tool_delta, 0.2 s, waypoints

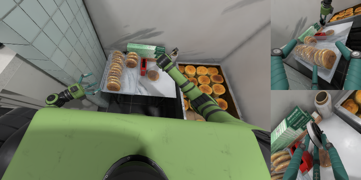R 207 551 477, 25 72 64, 94 -2 -35, 33. L -237 497 272, 81 11 57, 58 0 -82, 102. Camera 696, 0 92 40, 100 0 0

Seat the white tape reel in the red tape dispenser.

R498459487511489489486 L500500500
